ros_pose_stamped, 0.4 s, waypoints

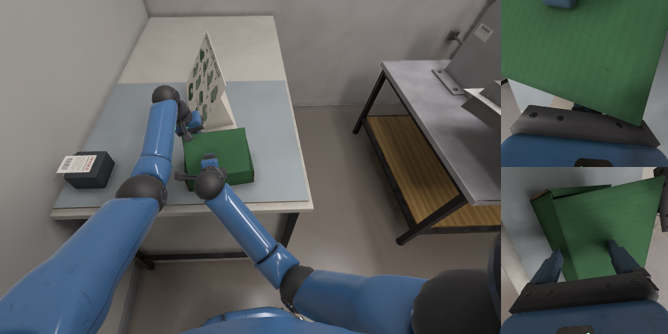R 593 60 106, 73 3 -68, 68 3 73, 85. L 733 96 113, 13 -30 -94, 1 95 -30, 0. Base. Camera 103 -9 763, 59 -7 -80, -12 -99 0
right_pose: {position: {x: 0.5927, y: 0.0596, z: 0.1064}, orientation: {x: 0.634, y: 0.663, z: 0.287, w: 0.275}}
right_gripper: {position: 0.0852}
left_pose: {position: {x: 0.7328, y: 0.0961, z: 0.1127}, orientation: {x: -0.008, y: 0.986, z: -0.154, w: 0.067}}
left_gripper: {position: 0.0000}
base: {forward: 0.0000, left: 0.0000, turn_left: 0.000}

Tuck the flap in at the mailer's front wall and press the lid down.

right_pose: {position: {x: 0.5964, y: 0.0596, z: 0.1002}, orientation: {x: 0.646, y: 0.671, z: 0.262, w: 0.252}}
right_gripper: {position: 0.0853}
left_pose: {position: {x: 0.7263, y: 0.0974, z: 0.1070}, orientation: {x: -0.012, y: 0.987, z: -0.154, w: 0.043}}
base: {forward: -0.0001, left: 0.0000, turn_left: 0.000}
